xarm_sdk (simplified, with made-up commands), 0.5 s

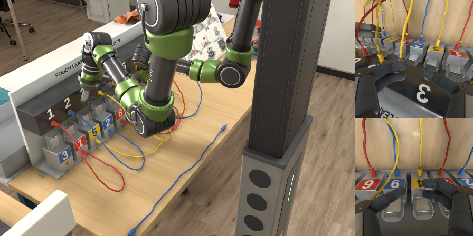R 535 -206 126, 28 6 -96, -11 99 3, 28, tips 0 -23 130, 12 22 131, -12 22 131. L 554 25 237, 24 -38 -89, 6 92 -38, 28, tips 0 23 129, 12 -22 130, -12 -22 130. Base. Camera -337 856 971, 45 -68 -58, -84 -53 -2
right.set_servo_cartesian([534.8, -205.9, 125.7, 177.9, 16.4, -174.2])
right.set_gripper_position(189)
right.move_thumb(0.0, -23.1, 129.5)
right.move_index(11.5, 22.2, 130.6)
right.move_middle(-11.5, 21.9, 130.5)
left.set_servo_cartesian([553.6, 25.1, 237.0, -157.2, 14.0, -177.6])
left.set_gripper_position(190)
left.move_thumb(0.0, 23.5, 129.5)
left.move_index(11.5, -21.8, 130.1)
left.move_middle(-11.5, -21.7, 130.0)
base.move(0.0, 0.0, 0.0)

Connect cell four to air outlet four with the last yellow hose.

right.set_servo_cartesian([501.7, -217.9, 251.9, 178.1, 16.2, -174.1])
right.set_gripper_position(192)
right.move_index(11.5, 22.9, 130.9)
right.move_middle(-11.5, 22.4, 131.1)
left.set_servo_cartesian([540.0, 44.3, 241.3, -157.3, 13.9, -177.7])
left.set_gripper_position(189)
left.move_thumb(0.0, 23.7, 129.4)
left.move_index(11.5, -22.2, 130.1)
left.move_middle(-11.5, -21.6, 130.1)
base.move(0.3, -0.1, 0.0)
